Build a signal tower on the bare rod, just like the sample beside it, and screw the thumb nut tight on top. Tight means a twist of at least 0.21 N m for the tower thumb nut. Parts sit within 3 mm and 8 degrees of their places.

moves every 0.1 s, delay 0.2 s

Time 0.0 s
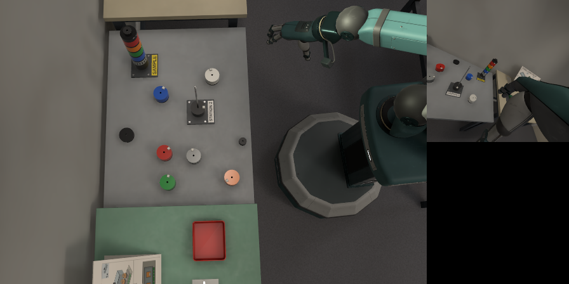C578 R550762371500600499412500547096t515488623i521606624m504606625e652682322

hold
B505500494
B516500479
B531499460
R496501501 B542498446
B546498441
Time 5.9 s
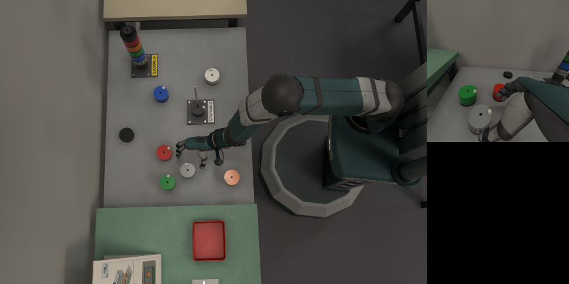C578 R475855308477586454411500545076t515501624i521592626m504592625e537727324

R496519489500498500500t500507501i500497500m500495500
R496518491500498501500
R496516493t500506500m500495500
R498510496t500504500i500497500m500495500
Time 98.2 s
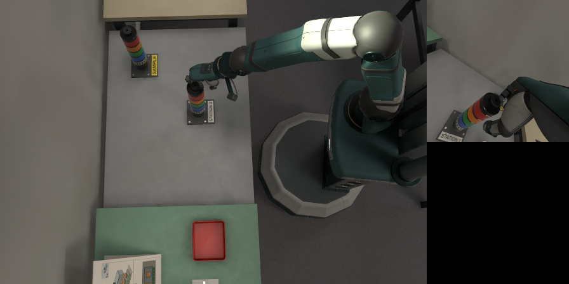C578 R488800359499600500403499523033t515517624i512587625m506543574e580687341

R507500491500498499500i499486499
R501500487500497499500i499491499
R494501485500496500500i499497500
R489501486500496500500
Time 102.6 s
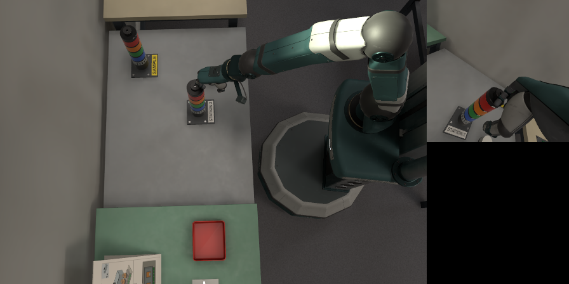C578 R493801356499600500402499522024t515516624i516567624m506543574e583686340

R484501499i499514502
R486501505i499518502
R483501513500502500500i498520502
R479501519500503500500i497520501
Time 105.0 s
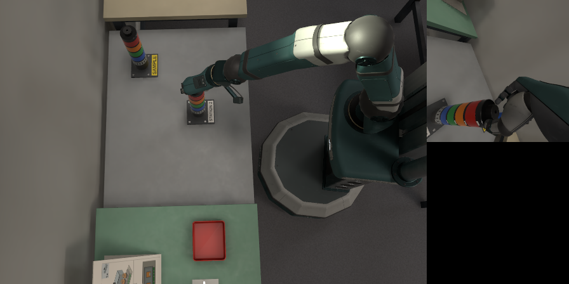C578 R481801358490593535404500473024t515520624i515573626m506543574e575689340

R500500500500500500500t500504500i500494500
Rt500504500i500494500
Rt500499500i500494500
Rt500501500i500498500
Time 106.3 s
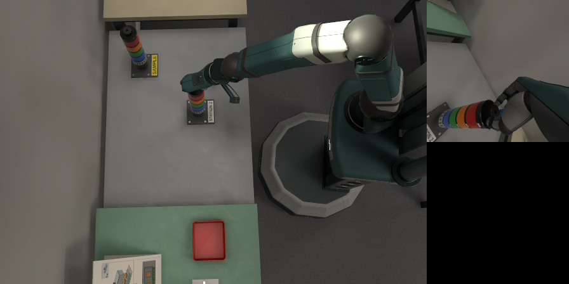C578 R481801358496597525401499487013t513525624i517562625m507543568e575689340

R501499505484523501500
R501499506484523502500
R502500506484523504500t514539483m500501498
R502500506485523505500
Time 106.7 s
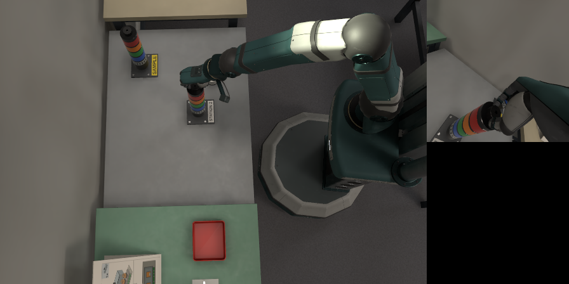C578 R481801358500600501402499519012t508526624i516562625m507543565e574689342

R503500506486522506500
R503500505487520507500t516539483m500501498
R503501504490515506500
R502500504493510504500
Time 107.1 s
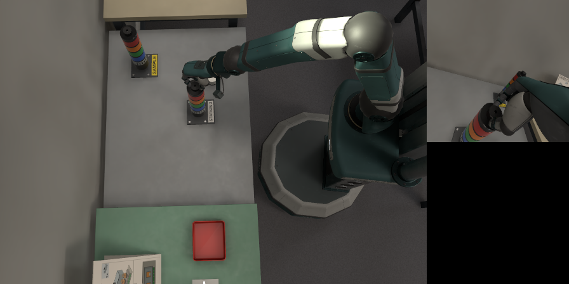C578 R481801358489598482413500549012t508526623i516562625m507545564e575689342

Rt517539483
R501500502499502501500
R501500502
hold
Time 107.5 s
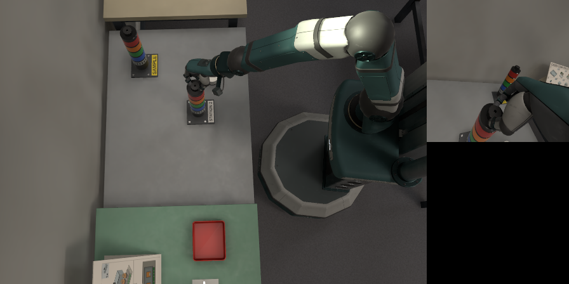C578 R481801359482595475419500559013t509526624i516562625m507545562e576689343

hold
Rt516540482i507465481
R501500502
hold
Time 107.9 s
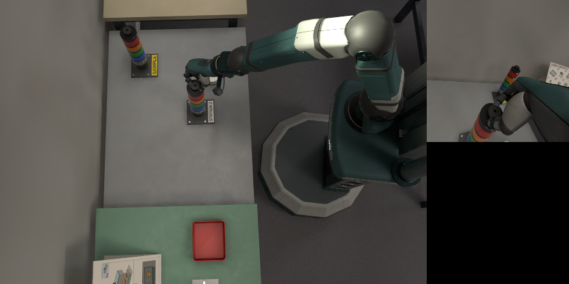C578 R481801359482595475419500559013t511526624i516562625m507545562e576689343

hold
hold
Rt507522494i503481493
Rt499500500i500499500
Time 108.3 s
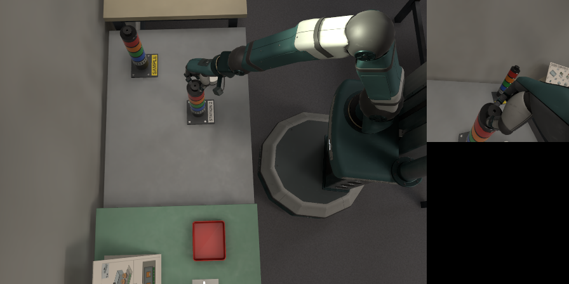C578 R481801359482595476419500559014t514525624i515562625m507545562e576689343

Rt500498500i500502500
Rt500496500i500504500
Rt501492499i500510499m500500502
Rt502492500i500513500m500497504
Rt501496500i500509500m500498508
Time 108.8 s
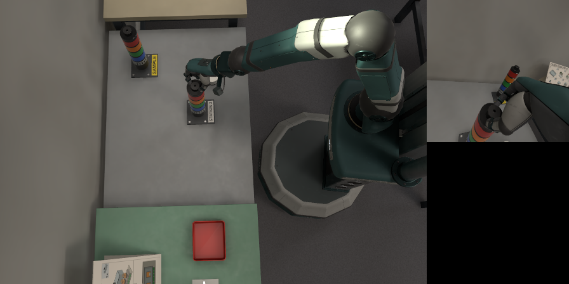C578 R481801359481595475419500559018t513522624i515565625m507545562e576689343

Rt501500500i500503500m500499509
hold
Rt500502500m499501504
hold
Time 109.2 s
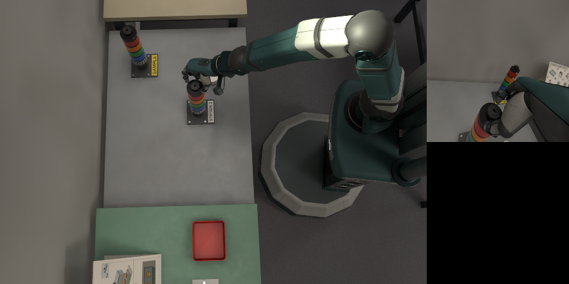C578 R481801359481595475420500559028t515516624i515576625m507543570e576689343

Rm500500501
Rm500500501
hold
R500499500503496498500
R499499499507490495500
R498499497513482493500
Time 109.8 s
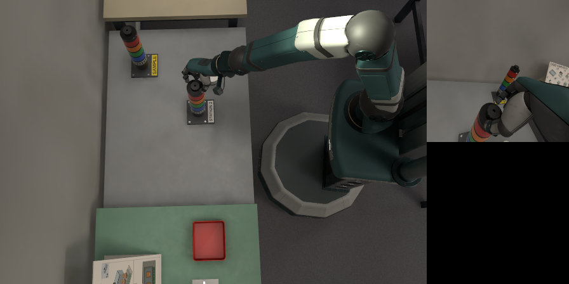C578 R481801359481595475420500559027t515518624i515576625m506544574e576689343

R498500496518474492500
R498499495521469492500
R499499494523467494500
R500500494523467497500
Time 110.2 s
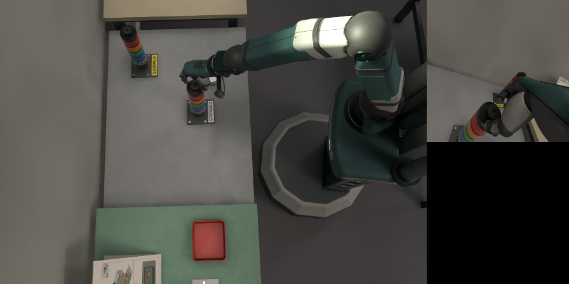C578 R481801359494599489408499538027t515518624i515576625m506544574e575689342

R500500494523469499500
R501500496519475501500
R501500497514482502500
R501501498509489502500
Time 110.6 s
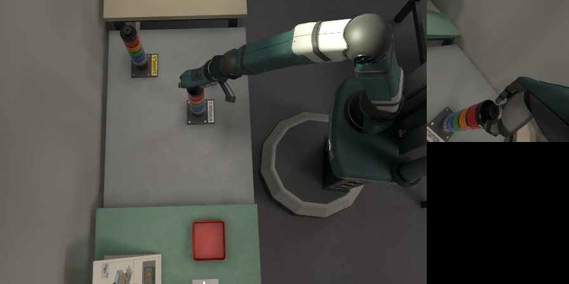C578 R481800358498598521400499492027t515518624i515576625m506544574e575689341

hold
R499500499
hold
hold
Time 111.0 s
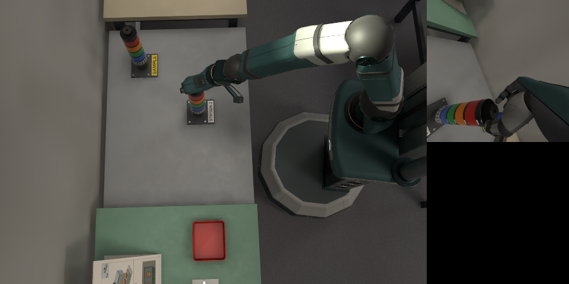C578 R481800358490593534403500474027t515518624i515576625m506544574e576689340

hold
hold
hold
R500500499
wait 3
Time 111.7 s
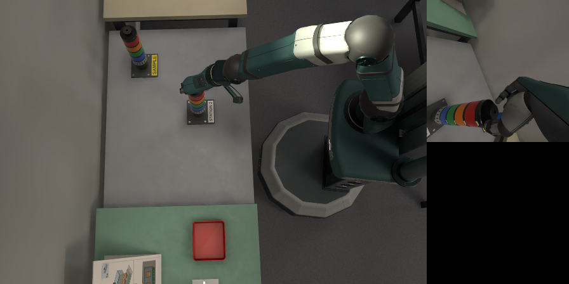C578 R481800358491594534403500474027t515518624i515576625m506544574e576689340

Rt500504500i500496500
R500501500
Rt500504500i500496500
Rt500504500i500496500
Ri500496500
Rt500499500i500496500
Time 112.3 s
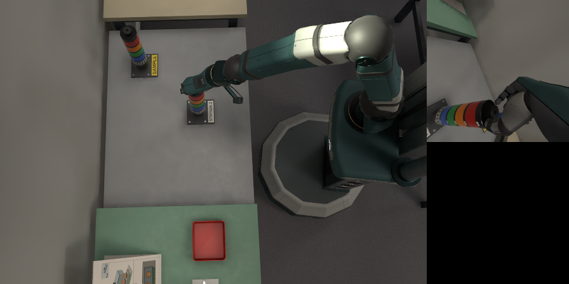C578 R481801357491594534403500474022t515521624i515573625m506544574e575689340

Ri500496500
R500500500i499496500
Ri499496500
Ri500496500
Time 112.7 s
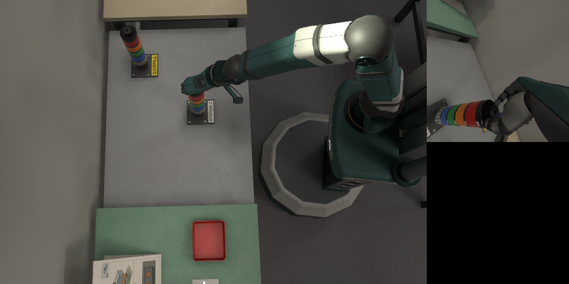C578 R481801357491594534403500474019t515522624i516568625m506544574e575689340

Ri500495500
Rt501505500i501496499
R500500501497504499500t502517497i503485495m500500498
R500500502493509498500t503531491i505472488m500500497
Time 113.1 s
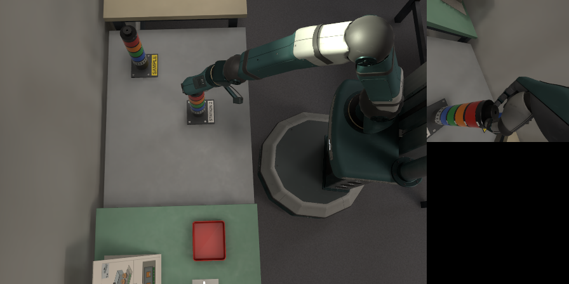C578 R481801357490594534403500474018t515521624i515564626m506544574e575689340

R500499503489514498500t504538484i507464481
R500499503486518498500t504537485m500500497
R500499504485520499500t505537484i506463480m500500497
R500499505485521500500m500500497
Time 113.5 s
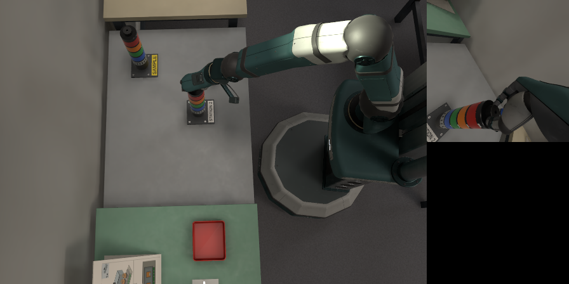C578 R481801358497597523401500488013t514526624i517563625m506544571e575689340

R501499505485522501500t509537484m500500497
R501499506485522503500i507464481m500500497
R502500506485522504500
R503500506485522505500t515537484i506465482m500500497
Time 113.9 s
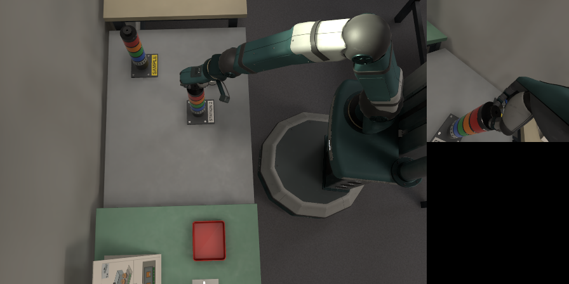C578 R481801358500600502402500519012t508526623i516562625m506544568e575689341

R503500506486521505500
R504500506488518506500t519537485m500500497
R503500506491514505500
R503500505494510503500t521536484m500501498
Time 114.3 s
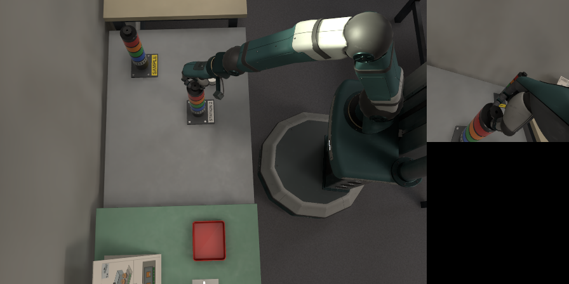C578 R481801358491598483412500547011t504527623i517562625m506544564e575689342

R503500504497505502500
R502500504499502501500
hold
Rt520537484i506465481
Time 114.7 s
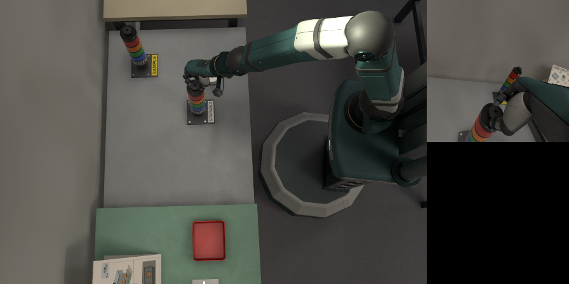C578 R481801358484596477417500556012t507527623i517562626m506545562e576689343

Rt515528491i503472487
Rt505510498i500490497
Rt498499500i500501500
Rt499497499i500503500
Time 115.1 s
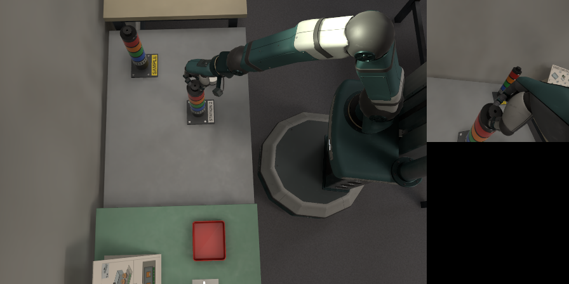C578 R481801359484596477417500556013t509526623i517562626m506545562e576689343

Rt499496499i500505500
Rt504486500i500517499m500499505
Rt505476501i499530499m500498507
Rt506478501m500498508
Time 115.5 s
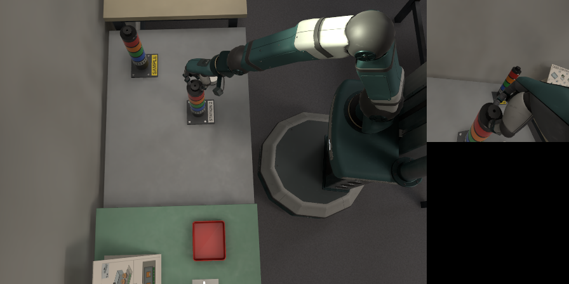C578 R481801359484596477418500557019t508522623i517567626m506545562e576689343

R500500500t504487501i499515500m500500506
Ri499503500m500501505
hold
Rm500500502
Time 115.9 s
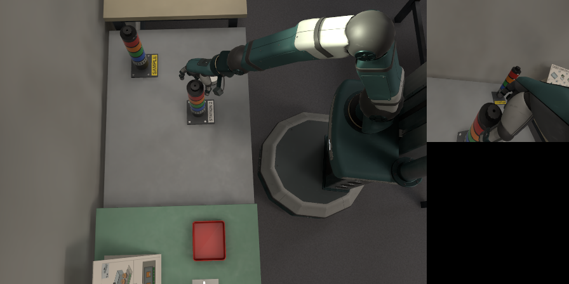C578 R481801359484596477418500557055t514499624i516595625m506543571e576689343

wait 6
R501498500
R502490503500501500500
R505480507500502500500
R509471513500504500500
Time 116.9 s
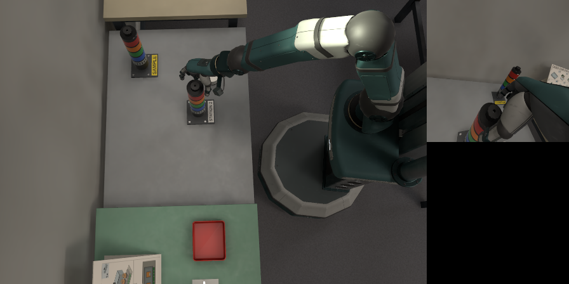C578 R482800359484596477418500557055t515499625i515594625m506543574e576689343

R513467519500505500500
R515467521500505500500
R514470521500505500500
R511477516500504500500
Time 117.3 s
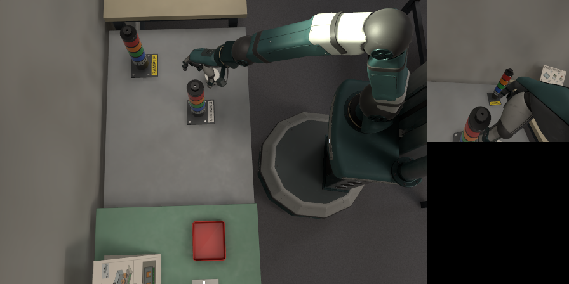C578 R485790364482596477420500560055t515499625i515594625m506543574e585685342

R508484512500503500500
R504492507
hold
hold
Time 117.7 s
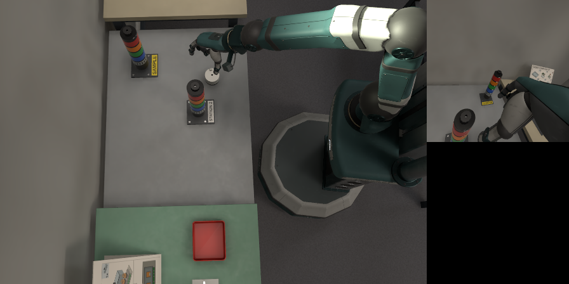C578 R490780370481596479424499565055t515499625i515594625m506543574e594682341

R500500501
hold
hold
hold
